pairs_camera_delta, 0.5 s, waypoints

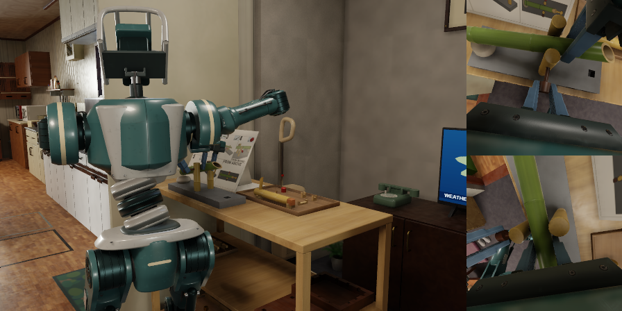R -109 50 1666, -19 98 7, 82 12 57, 32. L -200 59 1639, 45 79 42, 60 7 -80, 20. Base. Camera 433, -1 -99 -15

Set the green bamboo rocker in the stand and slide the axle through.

R: position x=+0 y=+0 z=+0 rotation rx=+0.1 ry=+0.0 rz=+0.1 grip=-32 | L: position x=+11 y=+0 z=+8 rotation rx=-0.4 ry=+0.4 rz=-0.1 grip=-20 | base forward=+0 left=+0 turn_left=+0.0
